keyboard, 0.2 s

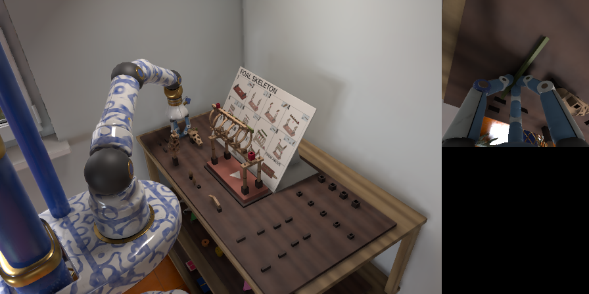R -225 805 1270, 0 100 0, 55 0 -84, 3, tips 0 -12 147, 7 6 146, -7 5 147. Base. Camera 833, -3 57 82, 100 6 0

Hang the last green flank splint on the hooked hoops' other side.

> x3
